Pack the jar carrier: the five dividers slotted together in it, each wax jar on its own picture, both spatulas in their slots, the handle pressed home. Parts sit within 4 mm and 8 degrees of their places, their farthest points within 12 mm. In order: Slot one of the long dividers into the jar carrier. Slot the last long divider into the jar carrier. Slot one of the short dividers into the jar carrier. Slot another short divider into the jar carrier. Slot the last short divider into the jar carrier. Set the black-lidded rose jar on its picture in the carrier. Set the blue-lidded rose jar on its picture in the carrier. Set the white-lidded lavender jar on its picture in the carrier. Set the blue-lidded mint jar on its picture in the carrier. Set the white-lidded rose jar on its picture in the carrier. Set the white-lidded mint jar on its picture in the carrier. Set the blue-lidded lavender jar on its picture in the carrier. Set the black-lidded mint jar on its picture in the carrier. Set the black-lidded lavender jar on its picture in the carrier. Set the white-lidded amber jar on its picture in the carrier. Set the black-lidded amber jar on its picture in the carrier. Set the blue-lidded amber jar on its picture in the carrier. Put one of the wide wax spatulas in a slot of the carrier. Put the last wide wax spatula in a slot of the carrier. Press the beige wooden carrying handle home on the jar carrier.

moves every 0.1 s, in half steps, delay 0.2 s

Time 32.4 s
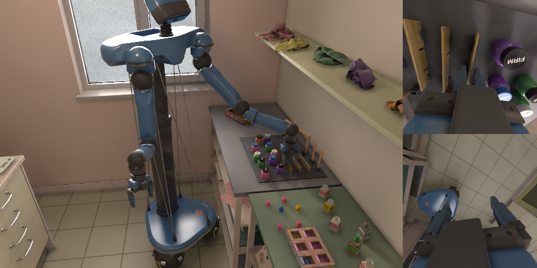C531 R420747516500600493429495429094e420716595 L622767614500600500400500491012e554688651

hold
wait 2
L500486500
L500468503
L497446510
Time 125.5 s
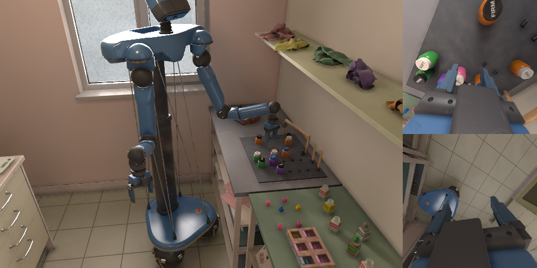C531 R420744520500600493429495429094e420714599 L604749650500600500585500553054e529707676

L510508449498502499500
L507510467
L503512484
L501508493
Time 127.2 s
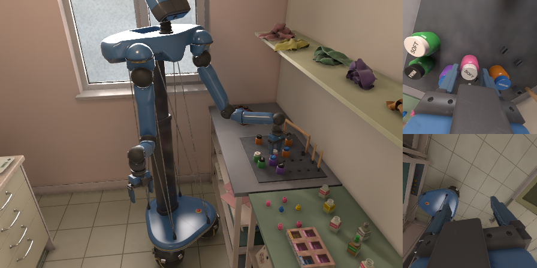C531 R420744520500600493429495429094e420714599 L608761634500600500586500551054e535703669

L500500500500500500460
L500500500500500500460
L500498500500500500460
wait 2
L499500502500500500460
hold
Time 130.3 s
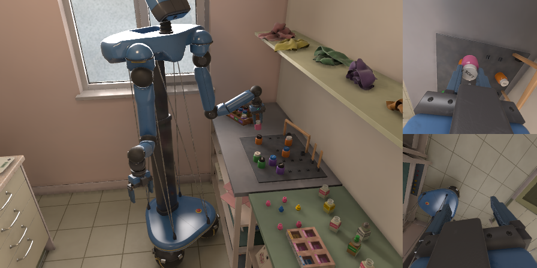C531 R420744520500600493429495429094e420714599 L589739697513599501599487511035e510713688

L469500601507518504500
L469500601507518504500
L471500603507518504500
L469500604507518504500
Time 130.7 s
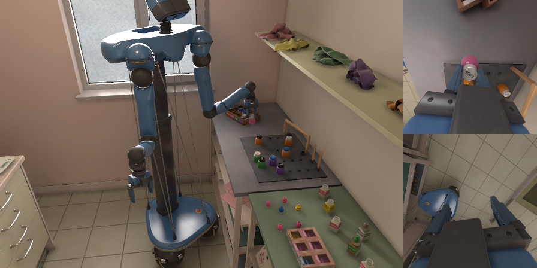C531 R420744520500600493429495429094e420714599 L583739720512599504599488497035e507714691

L469500604506518505500
L471498603506520505500
L469498601503520505500
L469498601502518507500
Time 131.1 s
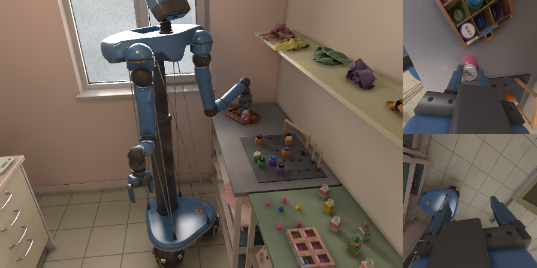C531 R420744520500600493429495429094e420714599 L576739742510599506598491482035e509713696

L469500601502518507500
L470500600499518507500
L471502593496514507500
L474504579496510507500
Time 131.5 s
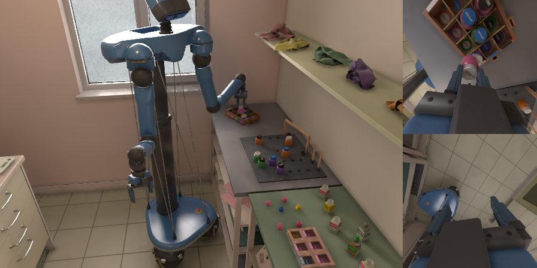C531 R420744520500600493429495429094e420714599 L569739764506600506595496468035e514711705

L479506563494506508500
L485508547492502506500
L492510529
L495510516
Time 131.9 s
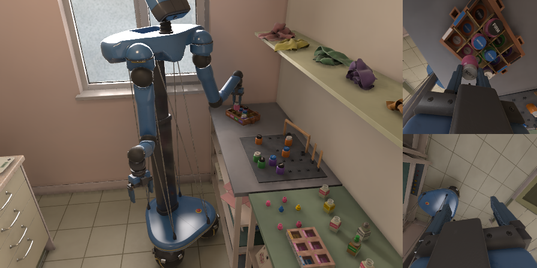C531 R420744521500600493429495429094e420714599 L564741780501600501592499462035e518707717

hold
L499500502
hold
hold
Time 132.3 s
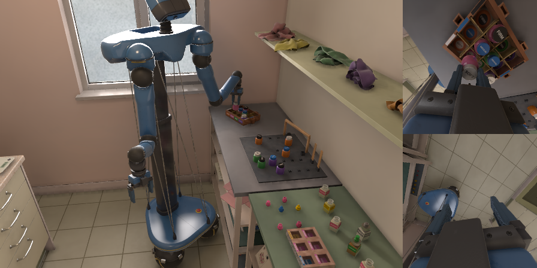C531 R420744520500600493429495429094e420714599 L563743783500600500593500462035e519705720

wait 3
L500512500499502502500
L501524498
L501528498
L498528499
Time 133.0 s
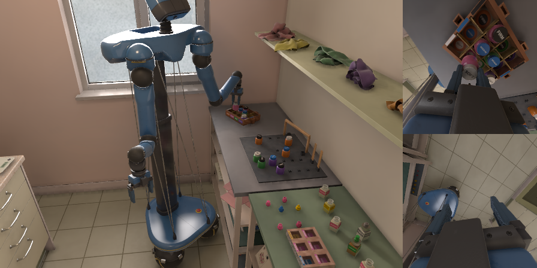C531 R420744520500600493429495429094e420714599 L563744783500600499592500462035e519705720

L498528499
L498526499
L500528500
L500532500
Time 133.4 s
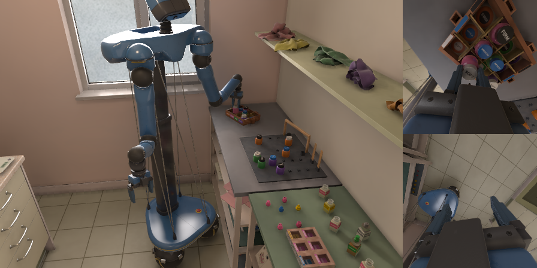C531 R420744521500600493429495429094e420714599 L563750783500600499592500461035e518706719

L500530500
L500522500
L500514500
L500510500500500500510
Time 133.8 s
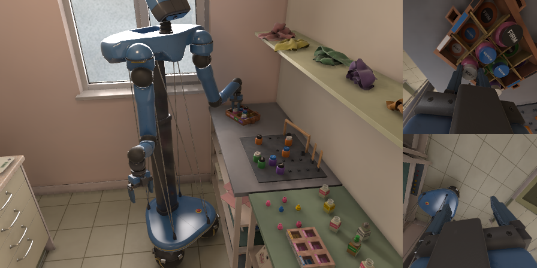C531 R420744520500600493429495429094e420714599 L563757783500600499592500461035e518706718

L500504500500500500507
hold
hold
hold
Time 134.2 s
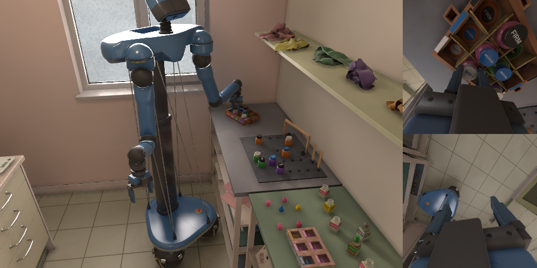C531 R420744520500600493429495429094e420714599 L563760783500600499592500461035e517706718

hold
hold
hold
L500484500
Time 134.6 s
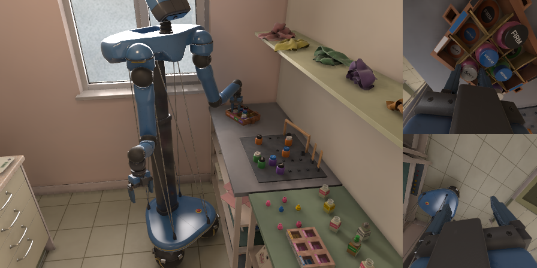C531 R420744521500600493429495429094e420714599 L563760783500600499592500461042e517706718

L500470500500500500512
L500464490
L502464476
L506468448500498500500
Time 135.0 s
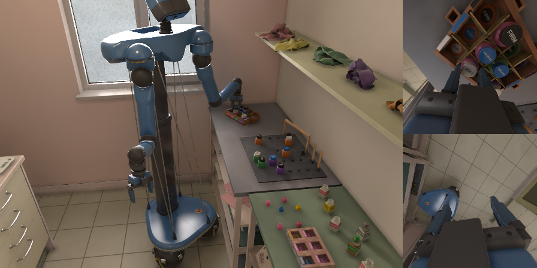C531 R420744520500600493429495429094e420714599 L563756783500600499592500461042e518706718

L508476424500496500500
L510484408500494500500
L511492398499494502500
L512498396499494502500
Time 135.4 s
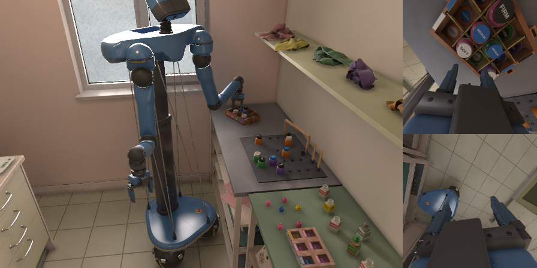C531 R420744521500600493429495429094e420714599 L564749770500600500593500463054e515709712

L512500396500492500500
L512500396500492497500
L512500396500492497500
L512500396500492497500
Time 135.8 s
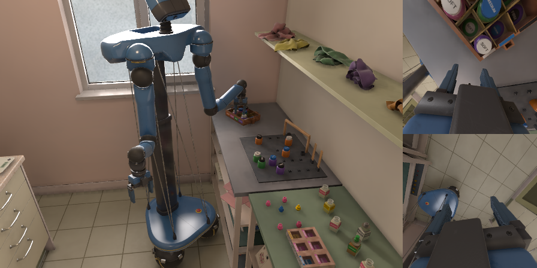C531 R420744520500600493429495429094e420714599 L567749747500600500595501469054e510713699

L512500396500492497500
L512500396498492499500
L515502396498494499500
L515502396498494499500
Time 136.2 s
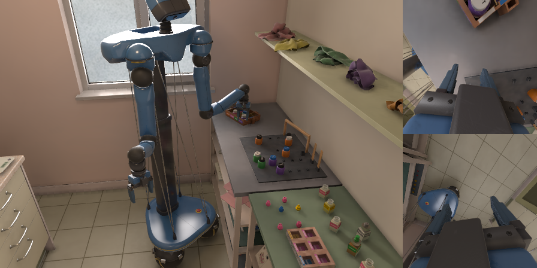C531 R420744520500600493429495429094e420714599 L569748724501600501597499474054e502714690

L512502396498492499500
L512500396497492500500
L513500395496492499500
L513500395496492499500
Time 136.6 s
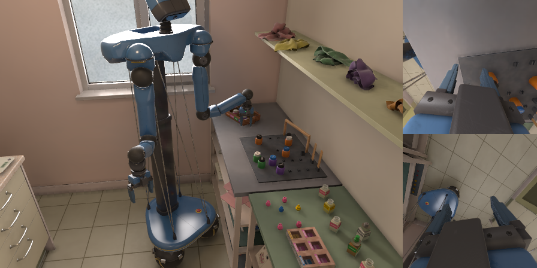C531 R420744520500600493429495429094e420714599 L572749701502600501598499480054e496714687

L513500395497492500500
L513500395497494500500
L515500393497494500500
L516500395497492500500
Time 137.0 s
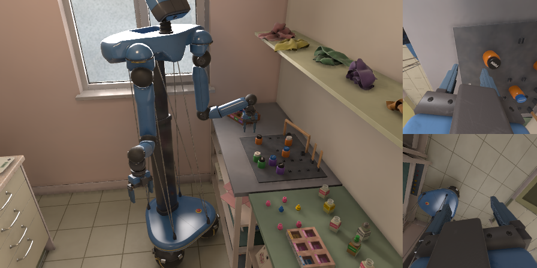C531 R420744520500600493429495429094e420714599 L575748678502600500599498485054e497714687

L513502395499492502500
L513502395499492502500
L515500396499492502500
L513502405499494502500
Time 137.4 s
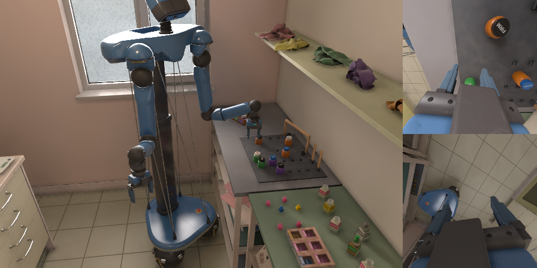C531 R420744520500600493429495429094e420714599 L577749655501600500600499491054e504714684

L511504416499496502500
L509508432
L508510449
L505512468
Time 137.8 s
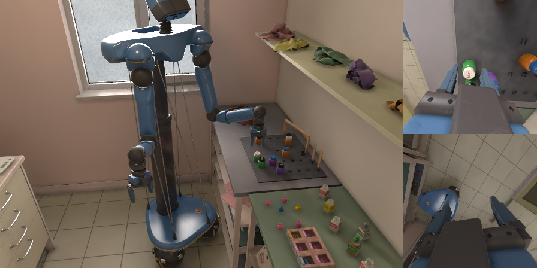C531 R420744520500600493429495429094e420714599 L580750636500600500600500495054e513712677

L501510483
L501506493
hold
hold
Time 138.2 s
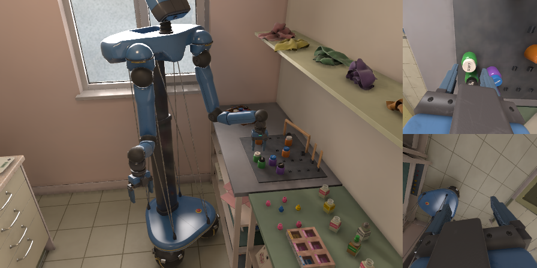C531 R420744520500600493429495429094e420714599 L580752629500600500600500495054e516711673

hold
hold
L497510500
L497522500500498500500
L497530500
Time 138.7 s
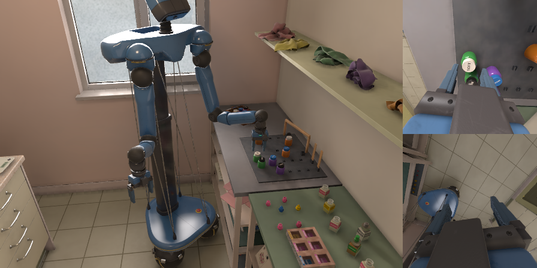C531 R420744520500600493429495429094e420714599 L580752629500600499600500495054e516711673

L498534499
L500528500501500498500
L499518502
L500508500500500500500
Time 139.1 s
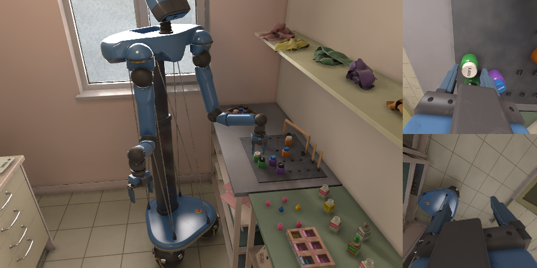C531 R420744520500600493429495429094e420714599 L580759629500600500600500496054e515711674

hold
L500498500
L499498502500500500460
L499500502500500500460
L500500500500500500460
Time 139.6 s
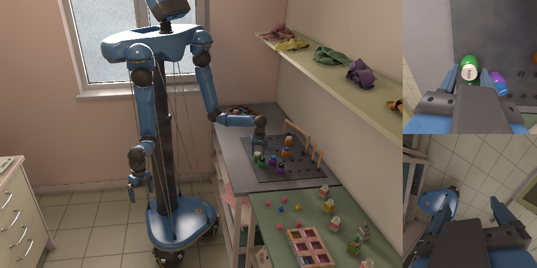C531 R420744520500600493429495429094e420714599 L580761629500600500600500496054e515712674

hold
L500498500500500500460
L500500500500500500464
hold
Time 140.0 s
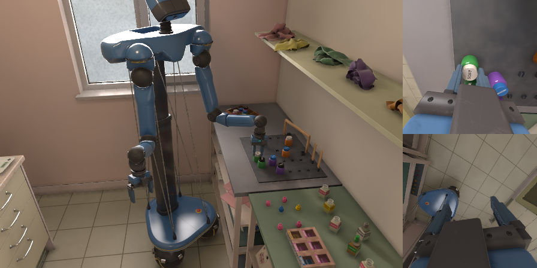C531 R420744520500600493429495429094e420714599 L580761629500600500600500496035e515712674

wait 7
L500488500
L502472501
L501450508500504500500
L498432519500510500500
L497436529497518495500
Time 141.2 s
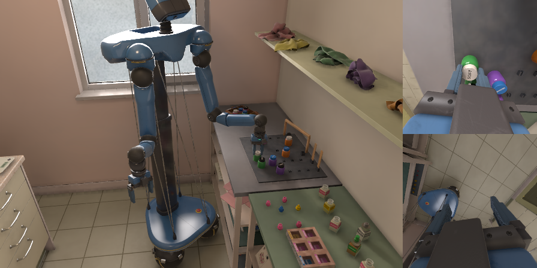C531 R420744520500600493429495429094e420714599 L580758629500600500600500496035e515711674

L500450538496526489500
L499462548497532487500
L498470553497534487500
L499478558499534489500
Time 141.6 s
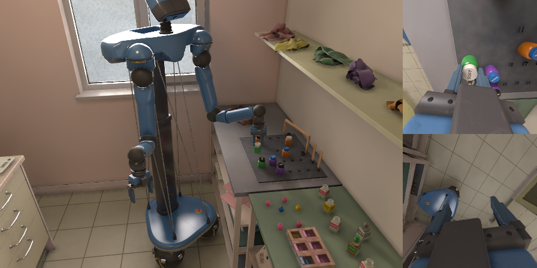C531 R420744520500600493429495429094e420714599 L580745635504600498598495483035e513712676

L498486560502534491500
L497492564505534494500
L495494566507534495500
L495496566507534495500
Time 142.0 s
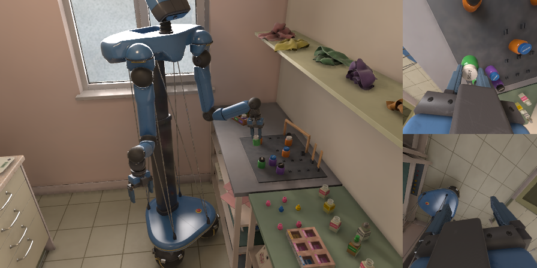C531 R420744520500600493429495429094e420714599 L580740648511599494590487458035e506714682

L495498566508536496500
L495500566508536499500
L497500564508534499500
L497500564510534498500
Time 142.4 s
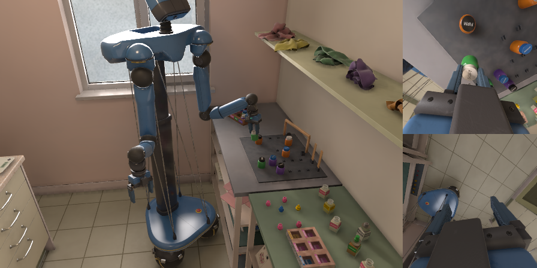C531 R420744520500600493429495429094e420714599 L579739662514599496575487435035e501714686

L494498565510536498500
L494498565508536499500
L495498566508534499500
L495498566508534499500
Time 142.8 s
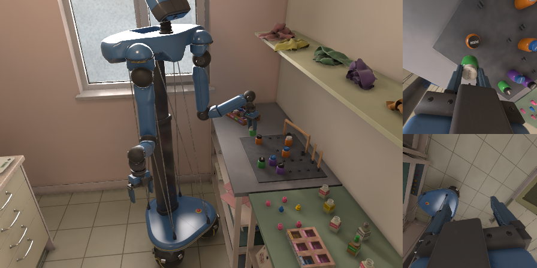C531 R420744520500600493429495429094e420714599 L578740677514599498555491417035e497714687

L495500566510536500500
L495500566510536500500
L495498566509534502500
L495498566509534502500
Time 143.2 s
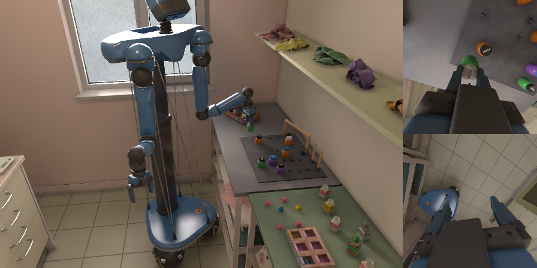C531 R420744520500600493429495429094e420714599 L577740691514599501531496405035e496714687

L495498566509536502500
L495500566509536502500
L494500565509536502500
L494498565509534502500
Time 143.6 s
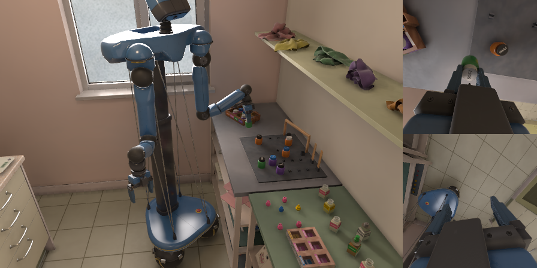C531 R420744520500600493429495429094e420714599 L576740706513599503504502400035e497714687

L495498566509534502500
L495498566507536504500
L495498566507536504500
L495498566507534504500
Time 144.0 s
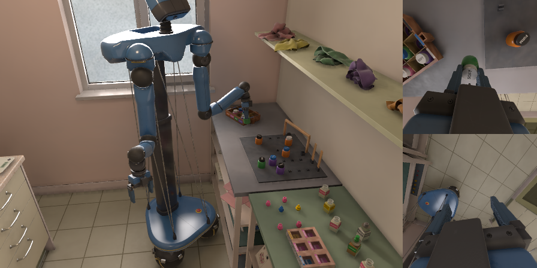C531 R420744520500600493429495429094e420714599 L574740721513599505478508403035e500714689

L494500565506534505500
L494498565506536505500
L494498565506536505500
L494498565506536505500
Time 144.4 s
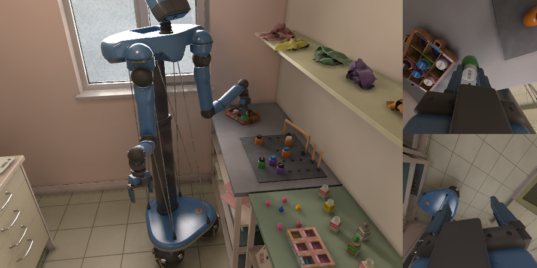C531 R420744520500600493429495429094e420714599 L573740735512599506452511413035e505714693

L494498565505536507500
L494500565502534507500
L495500566502534507500
L494500567501532506500
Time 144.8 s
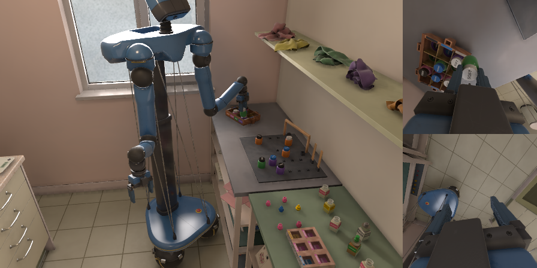C531 R420744520500600493429495429094e420714599 L572740750509599507430511430035e510713699

L493502569499528507500
L492506561496518507500
L495508547494508508500
L497510529495502506500
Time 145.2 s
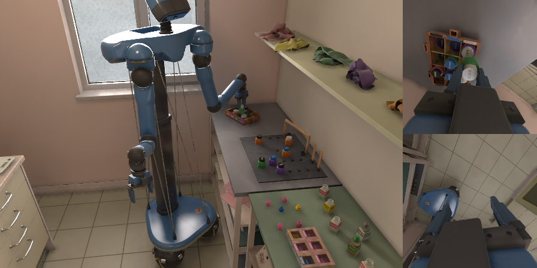C531 R420744520500600493429495429094e420714599 L571740765505600505415507449035e516710708

L497510516496500505500
hold
L500500500
L500498497500500500500
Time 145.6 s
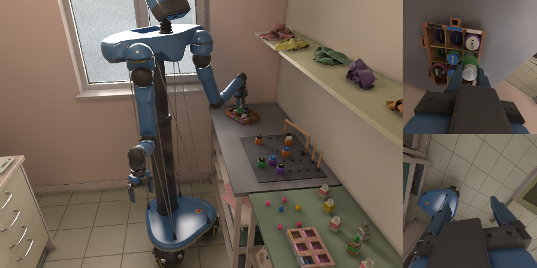C531 R420744521500600493429495429094e420714599 L570743772500600500412501452035e519707714

hold
hold
hold
hold
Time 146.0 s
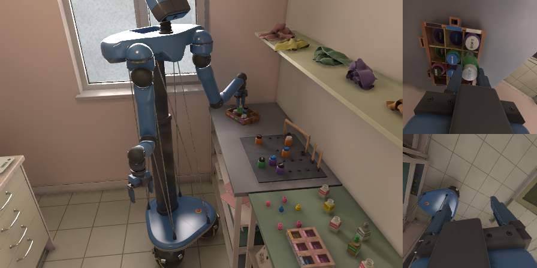C531 R420744520500600493429495429094e420714599 L570743772500600500412500452035e519707714

L500512500
L500524500500498500500
L500528500
L500528500
L500526500
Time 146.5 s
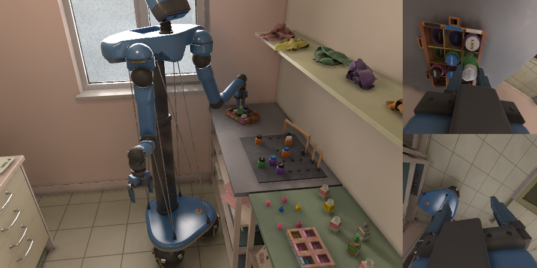C531 R420744520500600493429495429094e420714599 L570746772500600500413500451035e519707714

L500526500
L500530500
L498532499
L497528500
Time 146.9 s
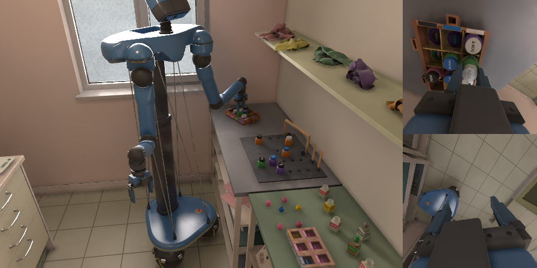C531 R420744521500600493429495429094e420714599 L570752772500600500413500451035e518708713

L499522502
L500514500
L500508500500500500510
L500504500500500500507
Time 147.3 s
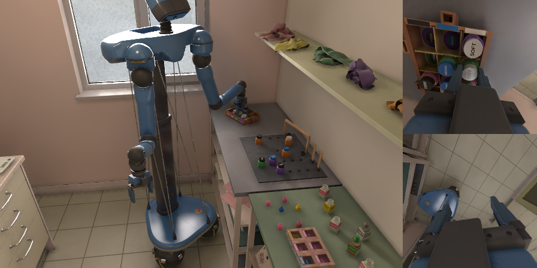C531 R420744520500600493429495429094e420714599 L570759772500600500413500451035e517708712

hold
hold
hold
hold
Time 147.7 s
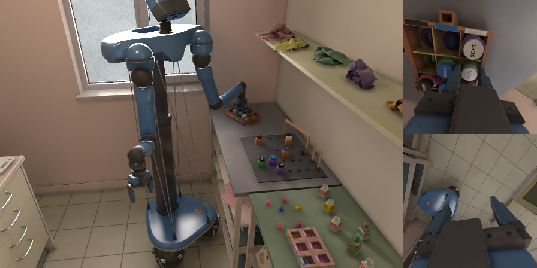C531 R420744520500600493429495429094e420714599 L570760772500600500413500451043e517708712

hold
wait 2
L500486500
L501472498500500500512
L503462490
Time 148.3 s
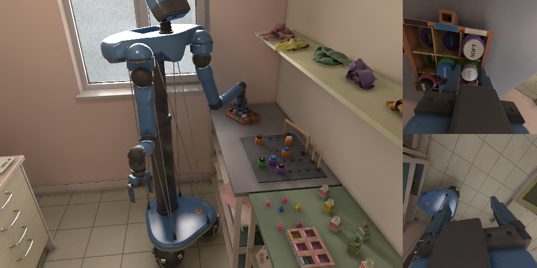C531 R420744520500600493429495429094e420714599 L570760772500600500413500451042e517708712

L505460475
L510468449
L515476425499496502500
L519484407499494502500
